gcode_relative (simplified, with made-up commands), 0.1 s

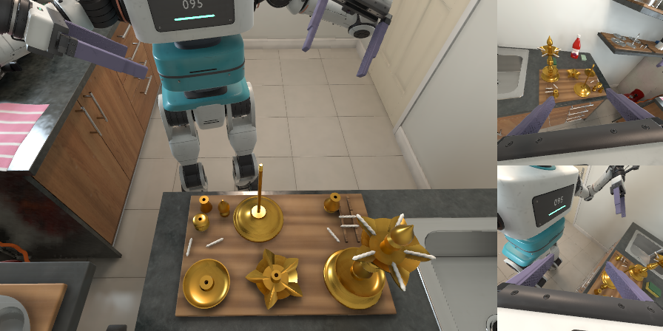R 317 -149 357, -18 74 -65, 91 37 17, 128. L 373 283 335, 62 -51 -60, -36 -86 35, 128. Base. Camera 861 -15 675, -58 12 -81, 21 98 -1

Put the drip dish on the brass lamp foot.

M100 (base) 21.1 0.0 0.0
